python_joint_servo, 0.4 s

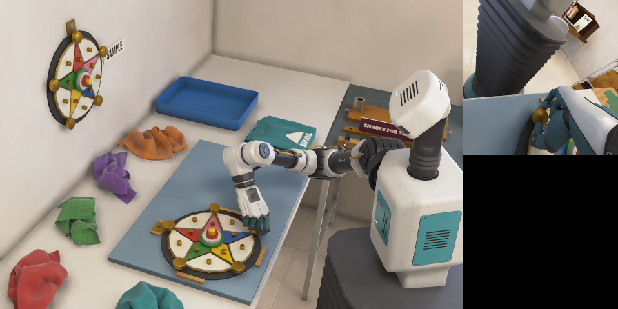R joints 14 51 126 99 -106 -65, 333 -264 848, 0 0 -100, -36 93 0, 17, tips 17 24 107, 17 68 109, 7 45 63, -10 43 56, -22 42 51. Torso joints 262. Base. Camera 621 958 1938, -14 -82 -55, -99 13 5
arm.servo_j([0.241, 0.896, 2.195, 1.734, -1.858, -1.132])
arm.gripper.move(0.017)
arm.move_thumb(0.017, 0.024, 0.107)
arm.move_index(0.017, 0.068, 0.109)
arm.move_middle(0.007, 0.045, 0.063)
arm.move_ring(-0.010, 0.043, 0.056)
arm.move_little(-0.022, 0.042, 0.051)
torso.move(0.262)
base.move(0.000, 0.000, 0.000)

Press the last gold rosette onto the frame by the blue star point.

arm.servo_j([0.226, 0.898, 2.194, 1.726, -1.849, -1.143])
arm.gripper.move(0.002)
arm.move_thumb(0.017, 0.033, 0.103)
arm.move_index(0.018, 0.059, 0.105)
arm.move_ring(-0.010, 0.043, 0.055)
arm.move_little(-0.021, 0.041, 0.051)
